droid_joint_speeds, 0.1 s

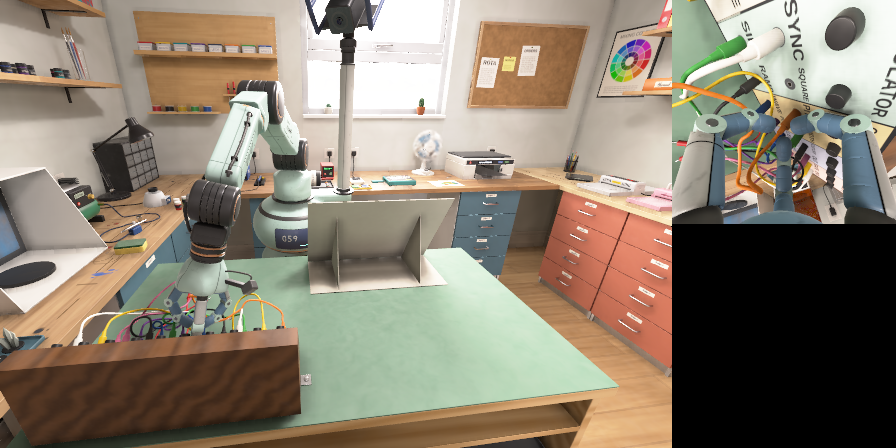R joints 12 50 69 -16 46 45, 645 -190 930, 13 -24 -96, 67 -69 27, 19, tips 0 -19 133, 14 8 131, -15 9 132. Torso joints 307. Base. Camera 1140 12 1339, -92 13 -38, 13 99 1

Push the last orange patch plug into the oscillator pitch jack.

[0.00, 0.00, 0.01, 0.00, 0.00, 0.00, 0.83, 0.000, 0.018, -0.005, 0.000, 0.000, 0.000, 0.014, 0.000, 0.003, 0.000, 0.000, 0.000, 0.00]
